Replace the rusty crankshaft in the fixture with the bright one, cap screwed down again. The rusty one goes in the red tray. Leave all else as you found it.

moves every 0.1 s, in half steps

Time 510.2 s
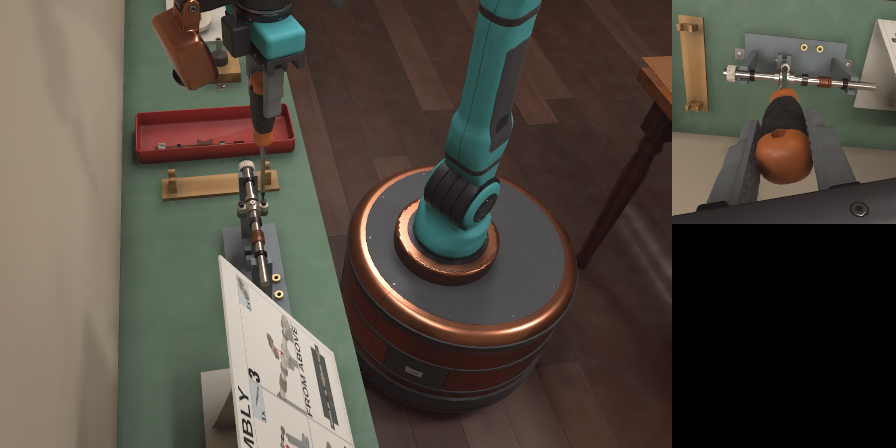C549 R488629407500600500551500414031

R498496506500362500500
R498496504498362500500
R498498506498364500500
R498498504500364498500
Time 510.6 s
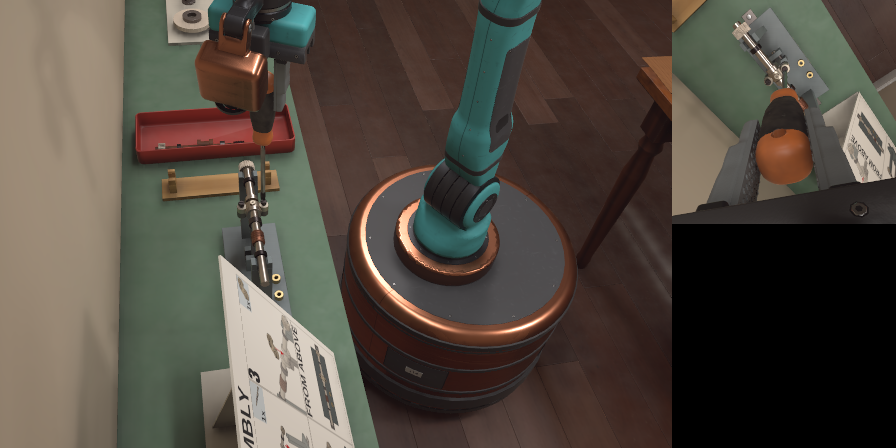C549 R487629407500600500599500488031

R496498502500364500500
R496496500500362500500
R498498500500384500500
R500500502500420500500
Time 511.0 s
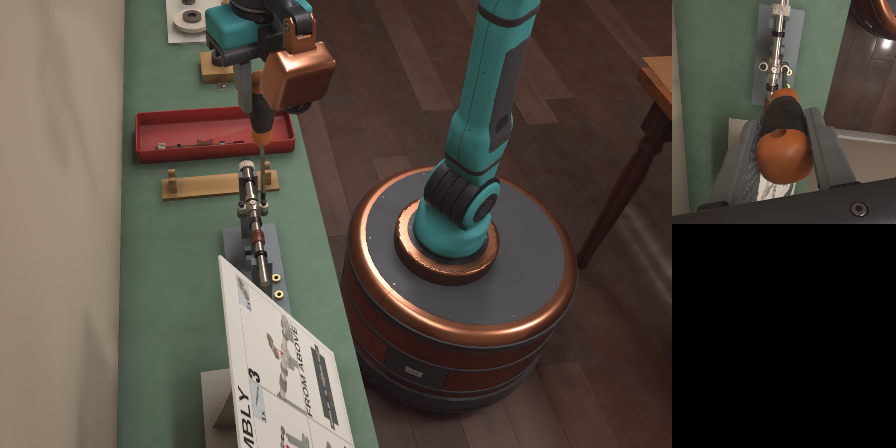C549 R487629407500600500581500559031

R500504502500458498500
R500506502
R502506502500494500500
hold
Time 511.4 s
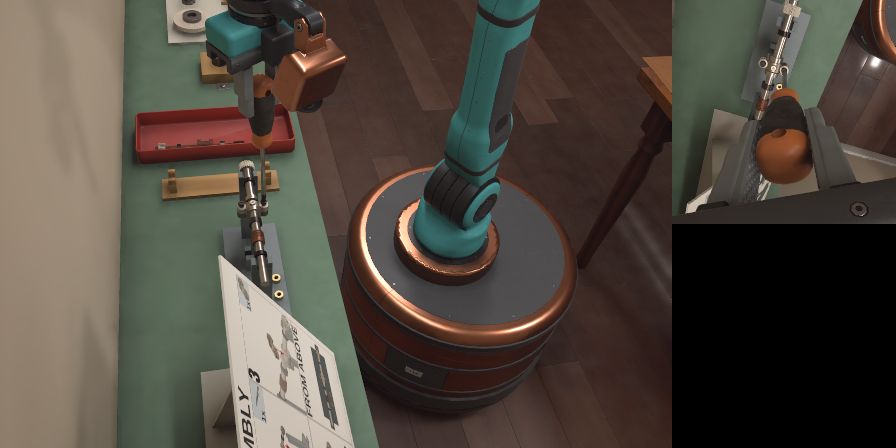C549 R486630407501600500573499568031

hold
hold
R500500502500508500500
R502500504500546500500
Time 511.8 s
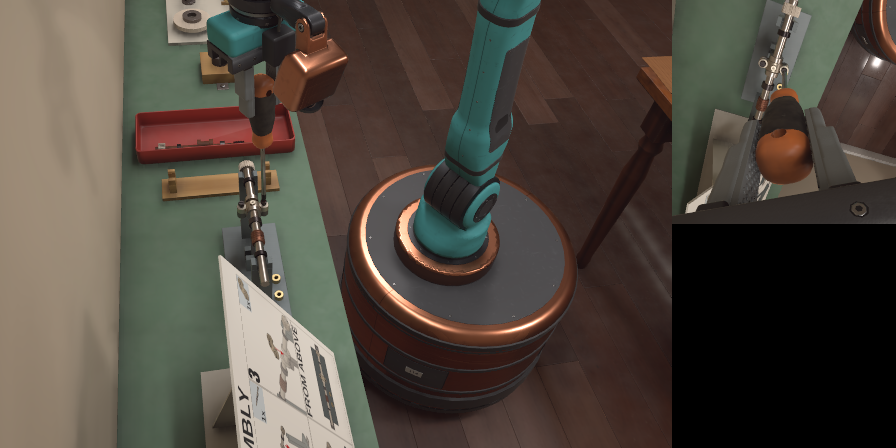C549 R487630407500600500573500568031

R504500504500590500500
R504500504500624500500
R504500504500636500500
R506500502500638500500
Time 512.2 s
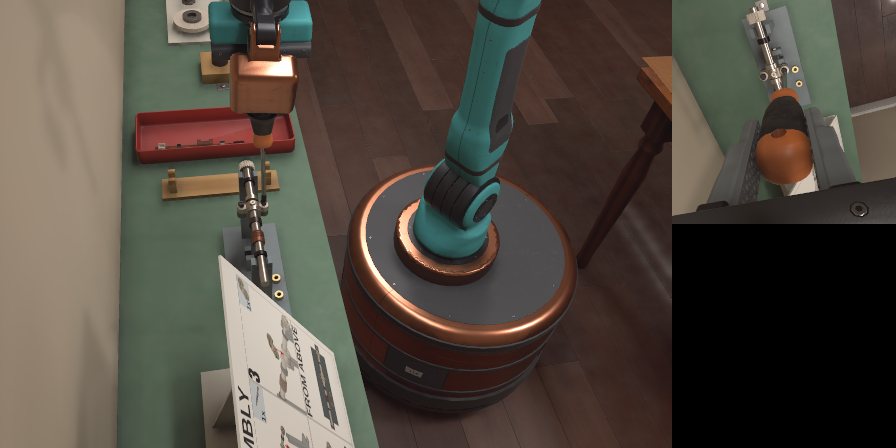C549 R487630407501600500599499515031

R506500502502638500500
R506500500502638500500
R504500500502638500500
R504500500502638500500
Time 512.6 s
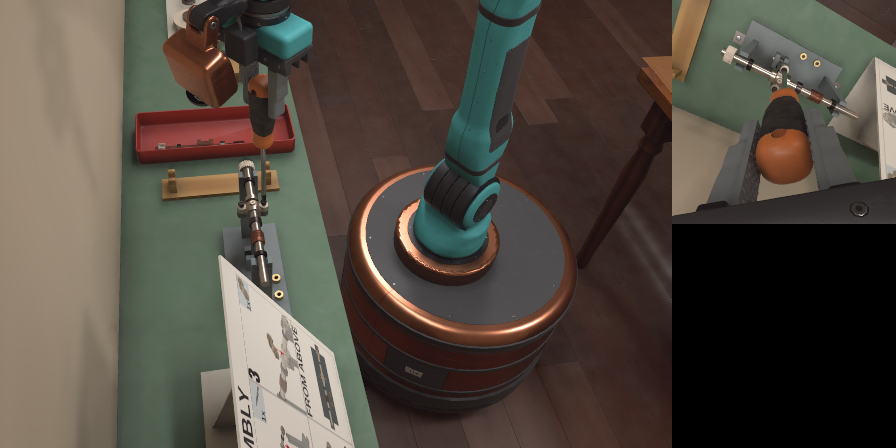C549 R488630407501600500572499431031

R504500498502638502500
R504500498502638502500
R502500498502638502500
R500500500500638500500
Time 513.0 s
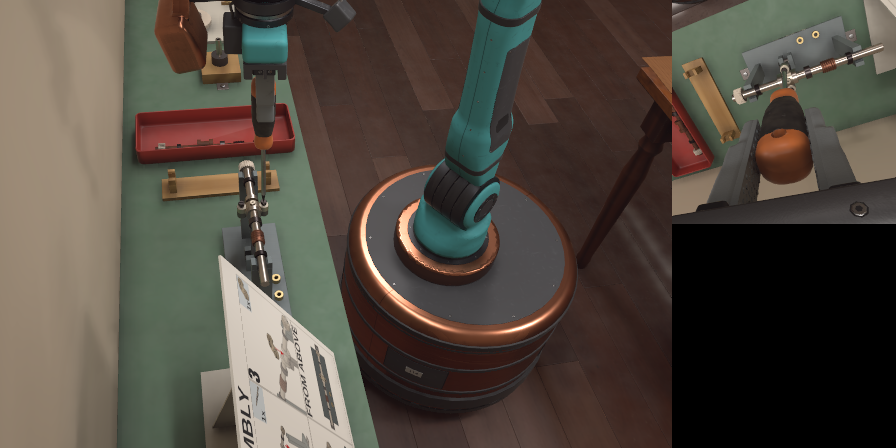C549 R488630406500600500499500400031

R498500500500638500500
R498500500502638500500
R498500498502616500500
R500500500502580500500
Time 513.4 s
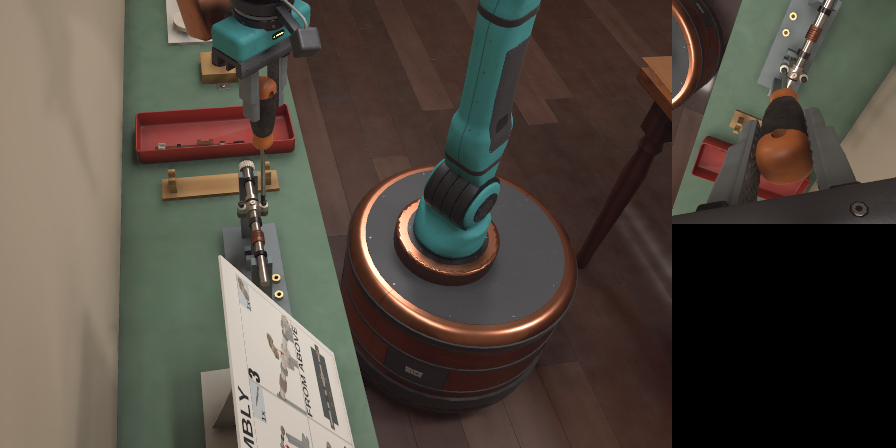C549 R488630405501600500430500428031

R500496502502542500500
R502490502
R502488504500476500500
R502490506500428500500
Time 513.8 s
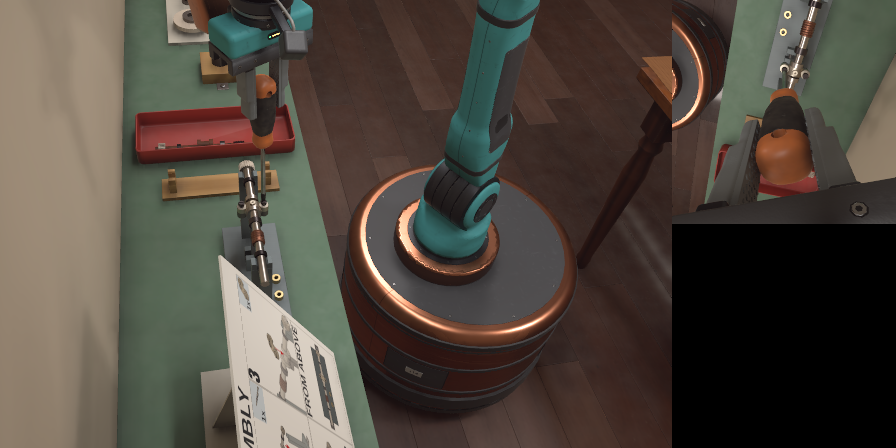C549 R488629405501600500427501432031

R504492508500386500500
R504496508500368500500
R502496506498364500500
R502496506498364500500
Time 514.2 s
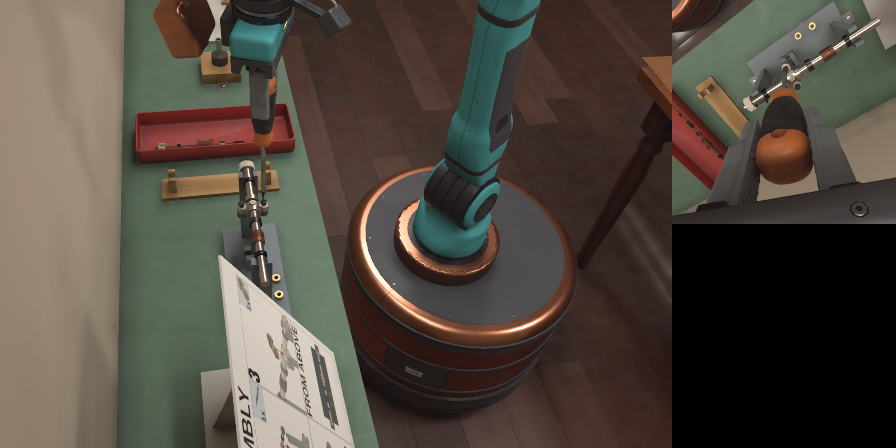C549 R488629406501600501484501401031

R500496506498364500500
R500498506498362500500
R500498506498362500500
R498498506498362500500
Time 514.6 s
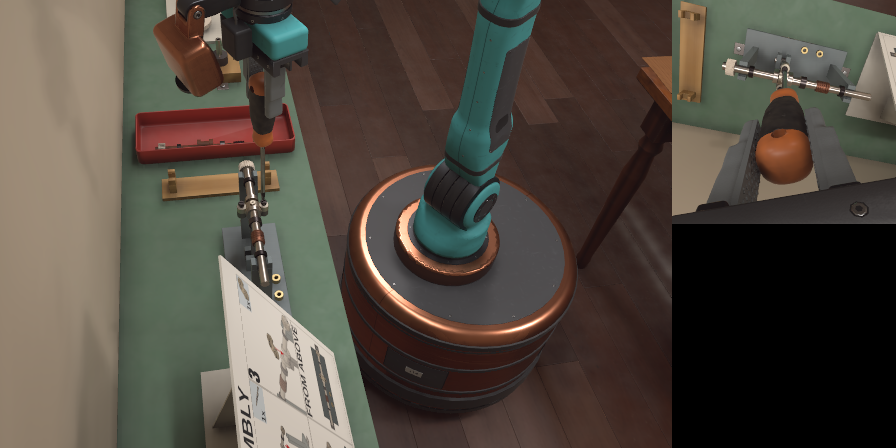C549 R488629407500600500568500427031

R498496506498362500500
R498496506498362500500
R498496504500362500500
R498498504500364500500
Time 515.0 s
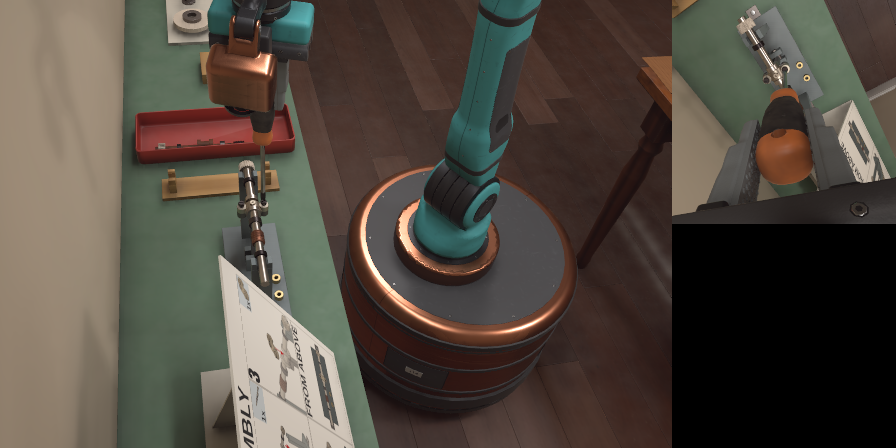C549 R487629407500600500600500500031

R498498502500364500500
R498498502500374498500
R498498500500406500500
R498502500500442500500
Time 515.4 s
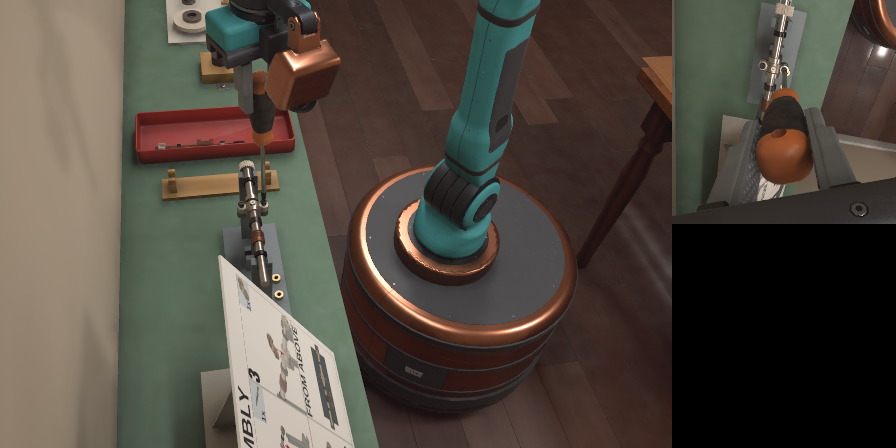C549 R487629407500600500578500563031

R500506502500474500500
R502506502
R502504504
hold
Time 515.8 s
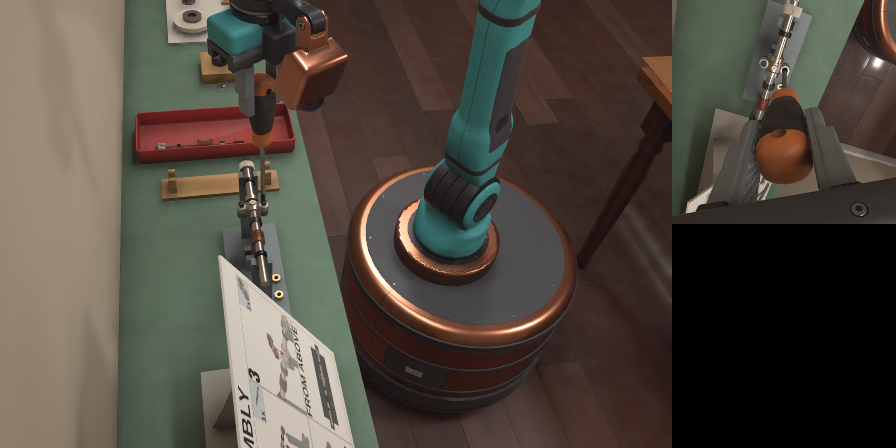C549 R487630407500600500573500569031

hold
R502498502
R502492502
hold
R502492502
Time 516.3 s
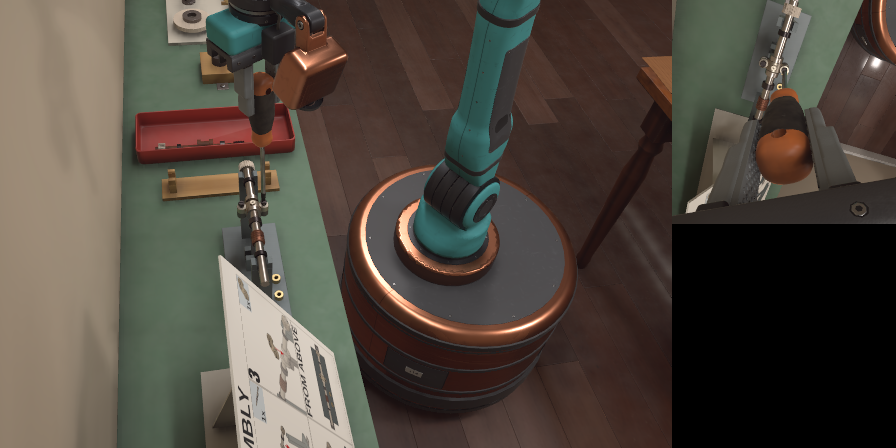C549 R486629407500600500573500568031

R502496502
R502500502
R502504502
R502506502
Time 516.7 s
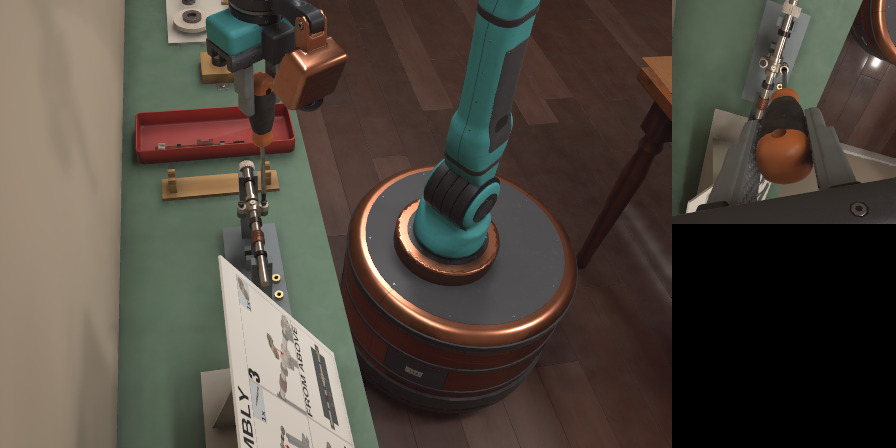C549 R487630407500600500573500568031

R502504502
hold
hold
R502500504500544500500
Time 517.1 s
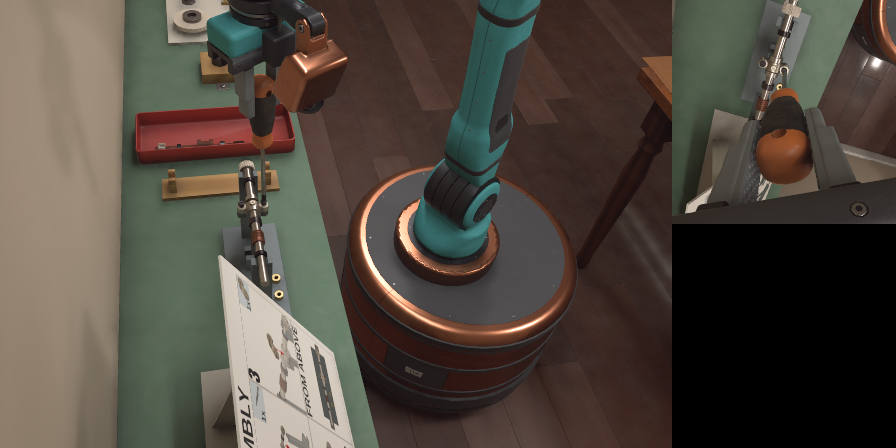C549 R487630407500600500573500568031

R502500504500590500500
R504500504500626500500
R504500504500636500500
R506500502500638502500
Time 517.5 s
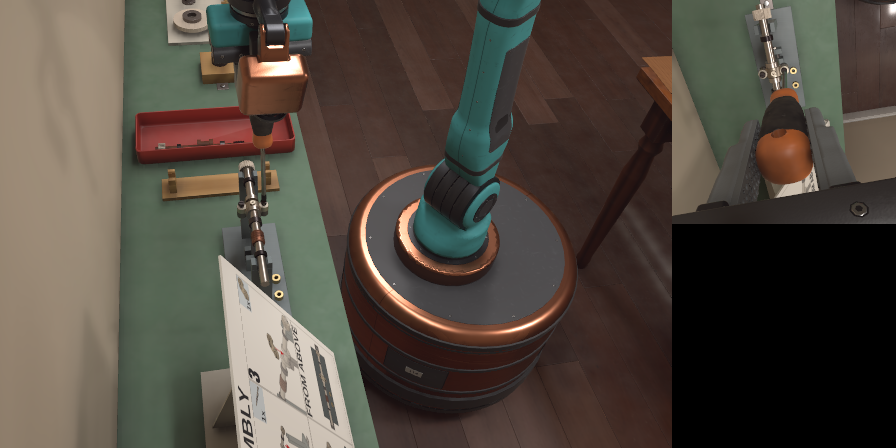C549 R487630407501600500599499515031

R506500502500640502500
R506500500500640502500
R504500500500638500500
R504500500500638500500
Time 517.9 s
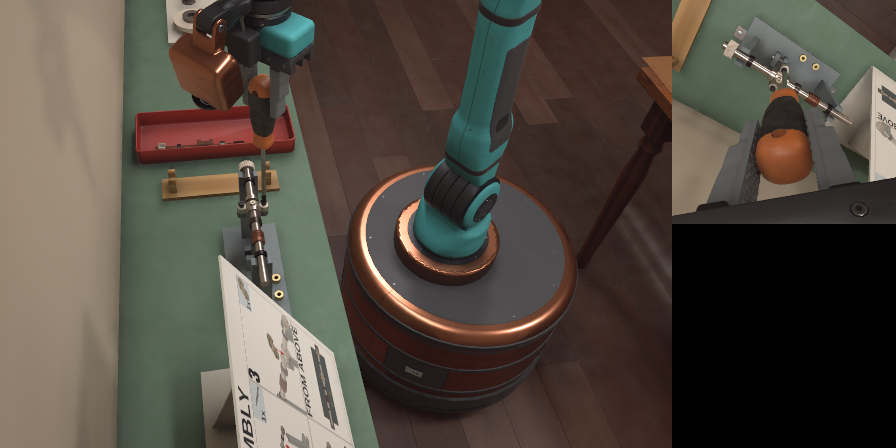C549 R488630407501600500578499438031

R504500498502638500500
R504500498502638502500
R502500498502638502500
R500500498500638500500
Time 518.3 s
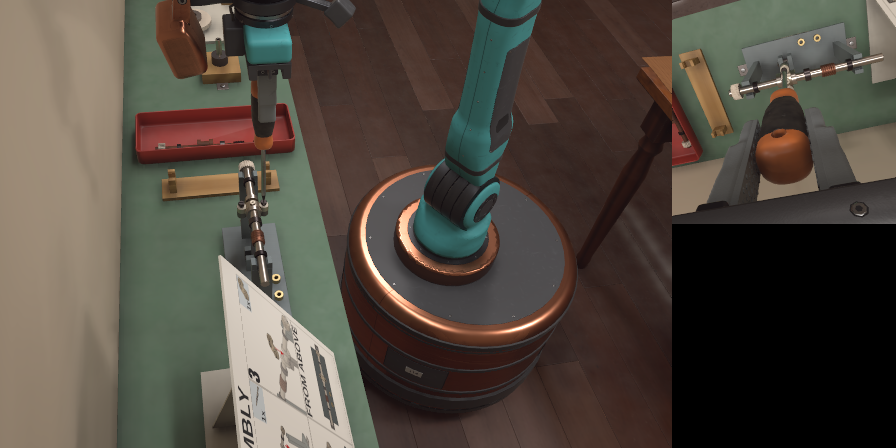C549 R488630406500600500509500400031

R498500500500638500500
R498500498502638500500
R498500500502614500500
R500500500502580500500
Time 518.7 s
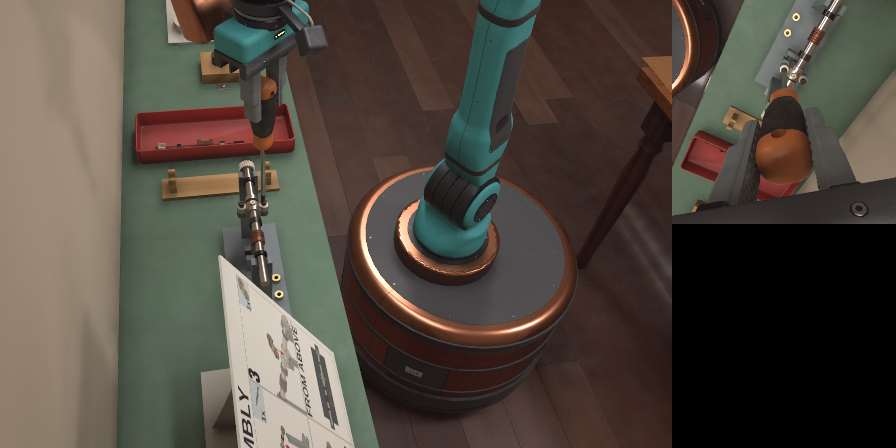C549 R488630405500600500435500424031

R500496502500542500500
R500490502
R502488504500476500500
R502490506500428500500
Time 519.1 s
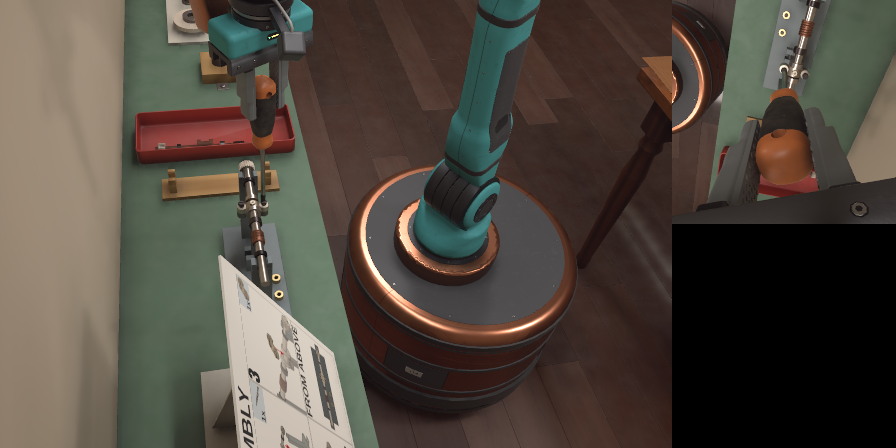C549 R487630405501600500424500435031

R504492506500386500500
R504496506500368500500
R504496506498364500500
R502498508498364500500
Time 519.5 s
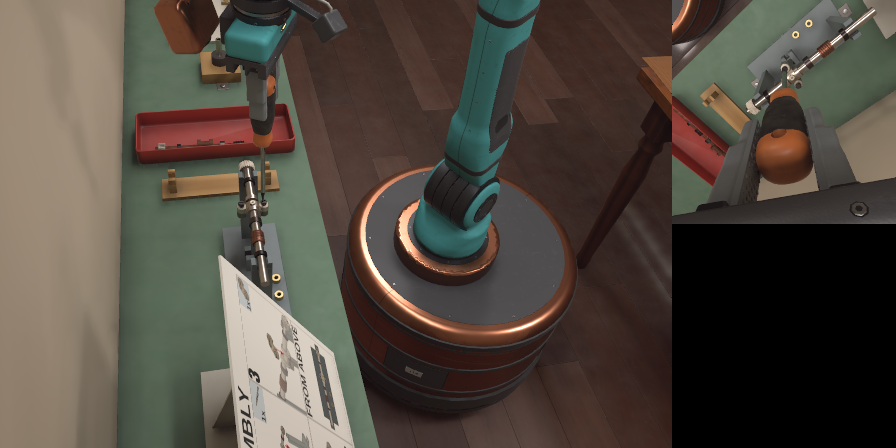C549 R488629406501600501484501401031

R502496508498364500500
R500496508498362500500
R500496506498362500500
R498498506498362500500
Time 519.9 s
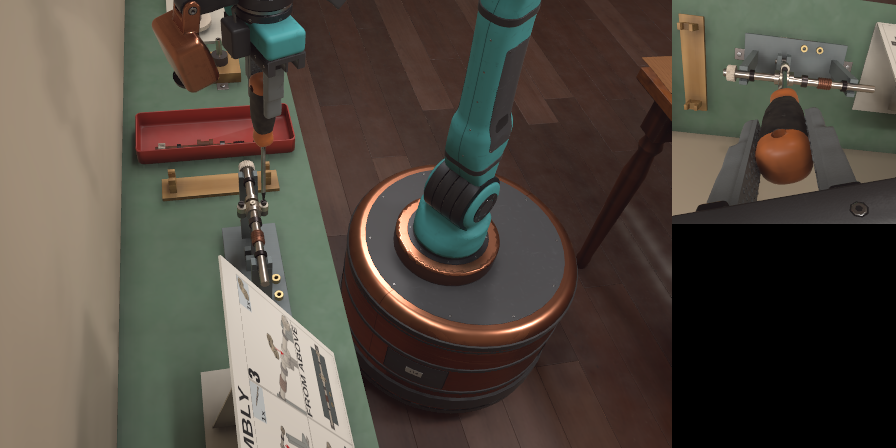C549 R488629407500600500561500421031

R498498506498364500500
R498498504500362500500
R498496504500362500500
R496496502500362500500
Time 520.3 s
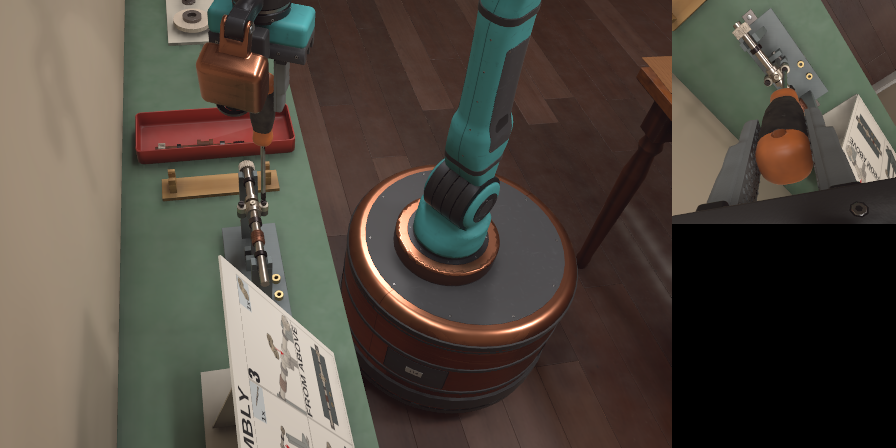C549 R487629407500600500599500490031

R496496502498362500500
R498498502498374498500
R500500502500406500500
R500502502500444500500
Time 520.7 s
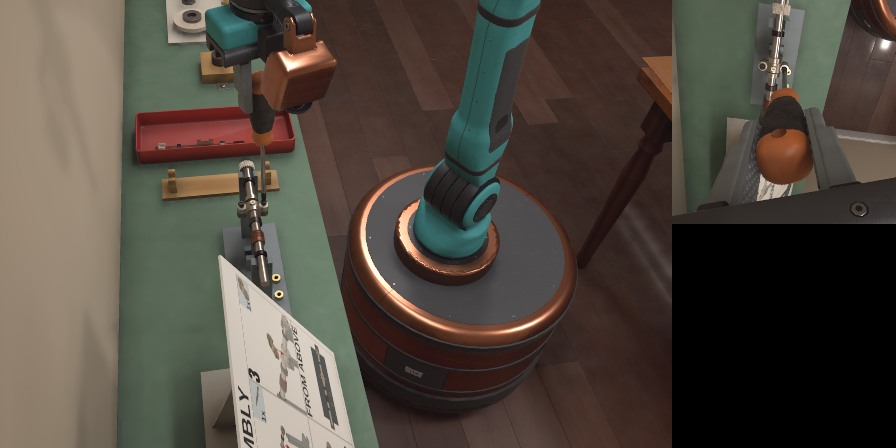C549 R487629407500600500580500560031

R500506502500474500500
R500506502
R502504502
hold
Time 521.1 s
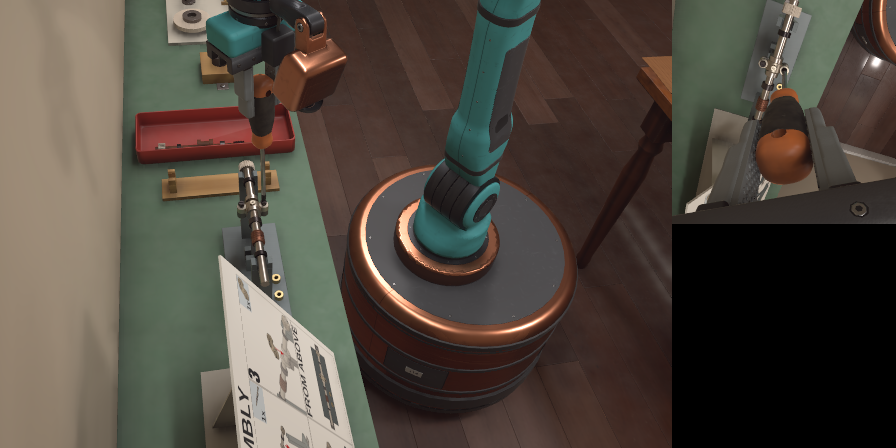C549 R487630407500600500573500569031

hold
R502500502500546500500
R504500502500590500500
R504500504500628500500
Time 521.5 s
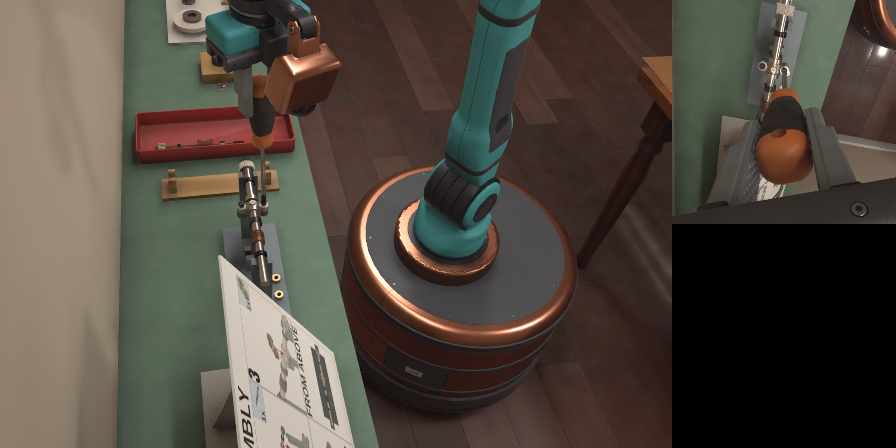C549 R487630407500600500585500552031

R506500504500638500500
R506500502500640500500
R506500500502640500500
R506500500502638500500
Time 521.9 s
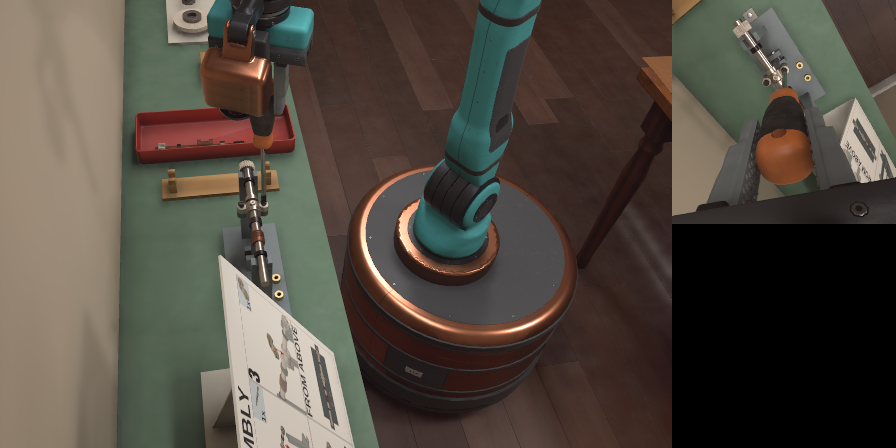C549 R487630407501600500597499474031

R504500500500638500500
R504500500500638502500
R504500500500638502500
R502500498502638502500
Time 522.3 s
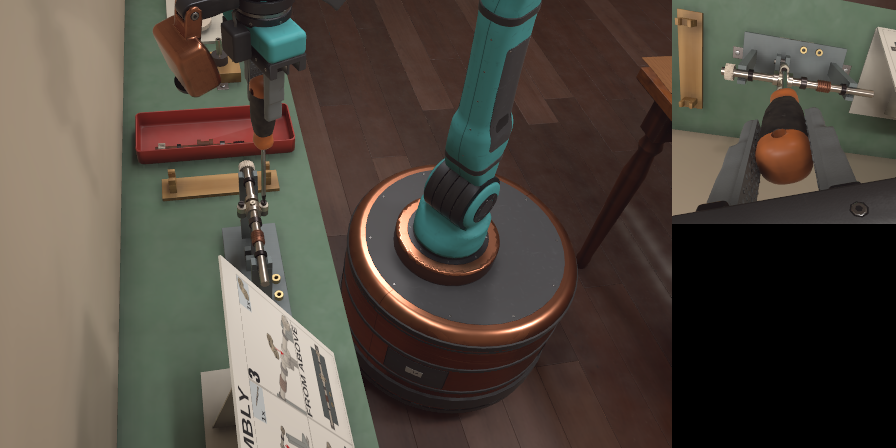C549 R488630407501600500556499417031

R502500498502638500500
R500500498502638500500
R500500498502638500500
R500500498502638502500
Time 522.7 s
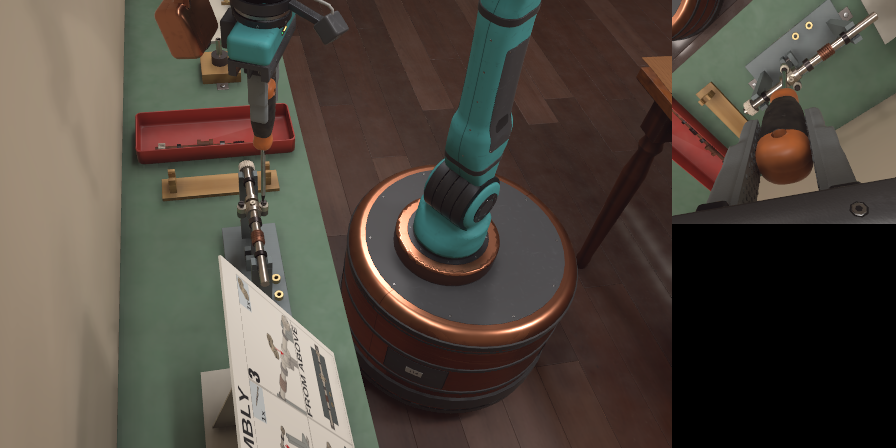C549 R488630406501600500468500405031

R500500500502614500500
R500500500500580500500
R500496502500542500500
R500490502
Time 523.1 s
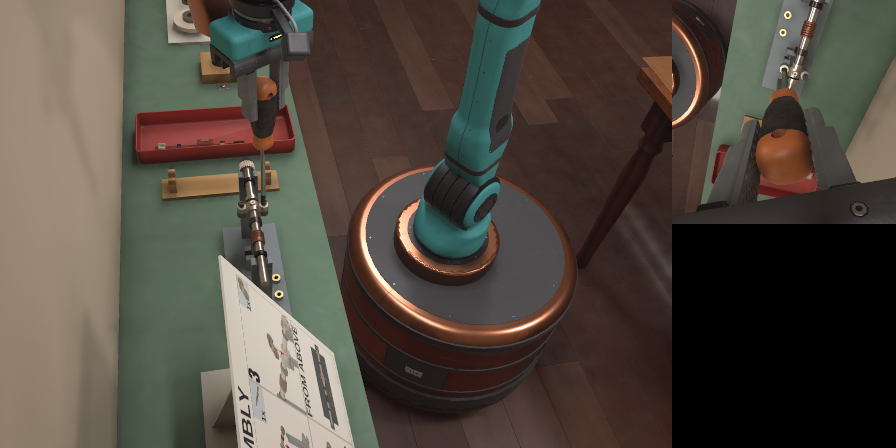C549 R488630405500600500423500436031

R500488504500476500500
R502490506500428500500
R504494506500386500500
R504496506500368500500
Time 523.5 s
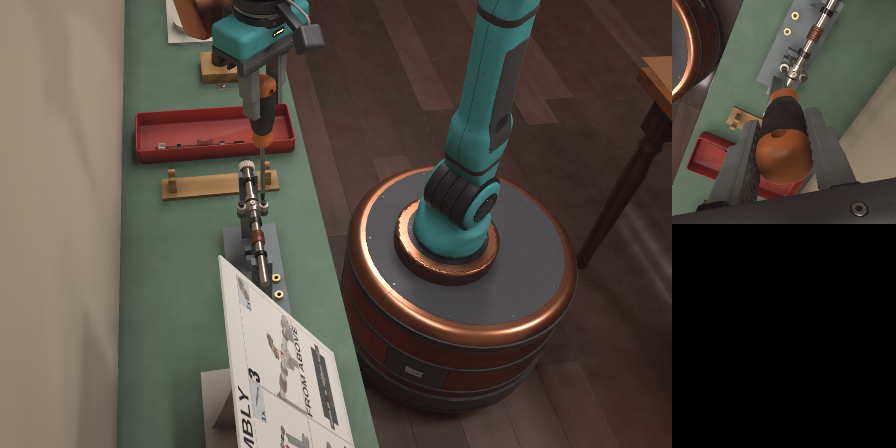C549 R488629406501600500446500416031

R504496506498364500500
R502496508498364500500
R502496508498362500500
R500496508498362500500
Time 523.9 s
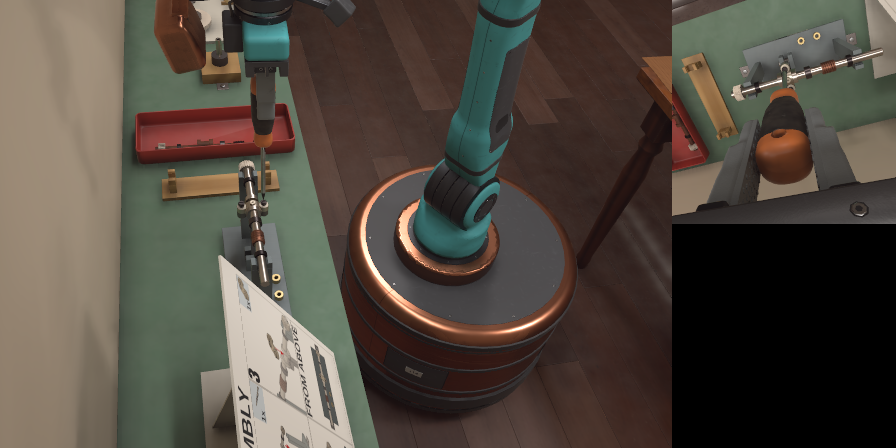C549 R488629406500600500524500403031

R500496506498362500500
R498498506498362500500
R498498506498362500500
R496498504500362500500
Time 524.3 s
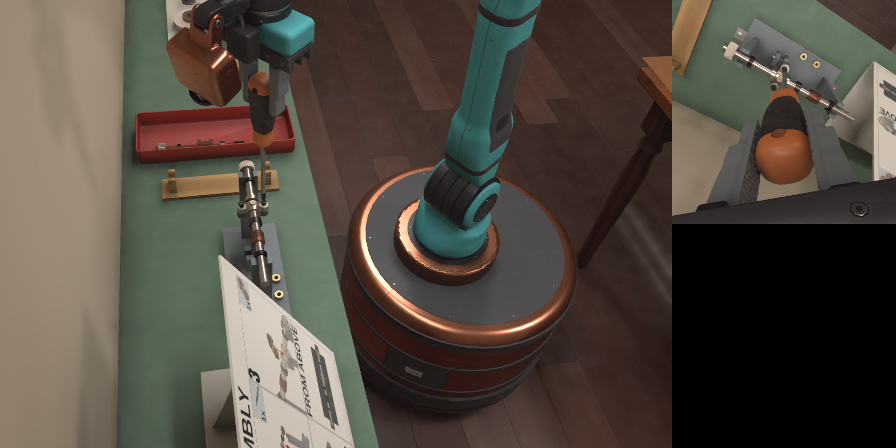C549 R488629407500600500587500451031

R496496504500364500500
R496496502500364500500
R498496502500362500500
R498498502500372500500
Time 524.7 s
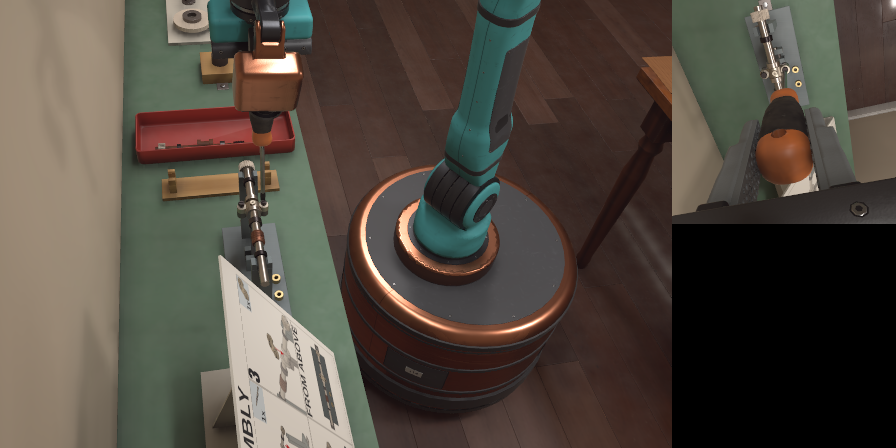C549 R487629407500600500596500530031

R500500502500406500500
R500502502500444498500
R500504502500476498500
R500506502500490500500
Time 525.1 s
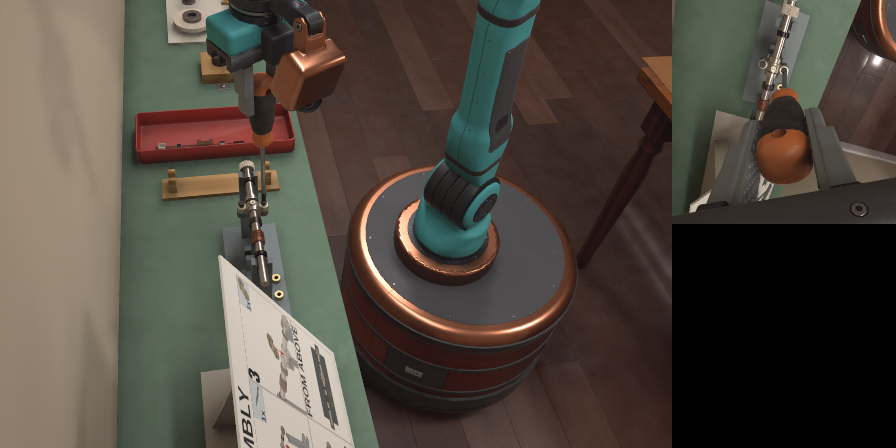C549 R487630407501600500574499568031

hold
hold
R502500502
hold
